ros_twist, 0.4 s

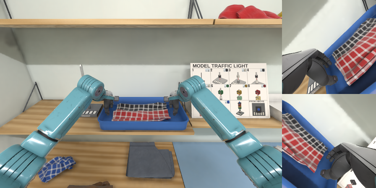R 659 -164 1228, 16 0 -99, 99 0 16, 40, tips 15 19 124, 21 74 125, 4 74 125. L 659 160 1229, 15 1 -99, -99 1 -15, 40, tips 15 -19 124, 21 -74 126, 4 -74 125. Base. Head 0 26. Camera 115 0 1577, 90 0 -43, 0 -100 0

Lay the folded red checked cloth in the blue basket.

right_twist: {linear: {x: -0.001, y: -0.001, z: 0.025}, angular: {x: 0.00, y: -0.05, z: 0.00}}
right_gripper: {position: 0.040}
right_thumb: {thumb_x: 0.000, thumb_y: 0.000, thumb_z: 0.000}
right_index: {index_x: 0.000, index_y: 0.000, index_z: 0.000}
right_middle: {middle_x: 0.000, middle_y: 0.000, middle_z: 0.000}
left_twist: {linear: {x: 0.001, y: 0.000, z: 0.026}, angular: {x: 0.00, y: -0.05, z: 0.00}}
left_gripper: {position: 0.040}
left_thumb: {thumb_x: 0.000, thumb_y: 0.000, thumb_z: 0.000}
left_index: {index_x: 0.000, index_y: 0.000, index_z: 0.000}
left_middle: {middle_x: 0.000, middle_y: 0.000, middle_z: 0.000}
cmd_vel: {linear: {x: 0.000, y: 0.000}, angular: {z: 0.000}}
head: {pan: 0.00, tilt: 0.00}
